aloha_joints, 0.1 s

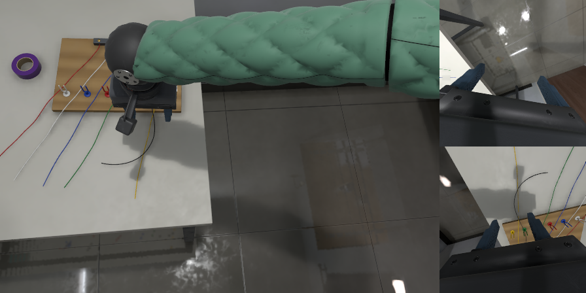R joints -37 134 17 95 125 -62 75, 783 -516 953, 0 0 -100, 84 55 0, 59. L joints 101 28 -85 105 102 -97 78, 706 -16 1052, 0 0 -100, 0 100 0, 110. Torso joints 547. Camera 541 -307 1619, 13 -33 -94, -83 -55 8
[1.762, 0.486, -1.478, 1.825, 1.774, -1.701, 1.359, 1.00, -0.651, 2.336, 0.304, 1.666, 2.174, -1.086, 1.310, 0.54, 0.547]

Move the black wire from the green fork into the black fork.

[1.762, 0.486, -1.478, 1.824, 1.774, -1.701, 1.359, 1.00, -0.659, 2.336, 0.304, 1.665, 2.173, -1.080, 1.313, 0.54, 0.547]
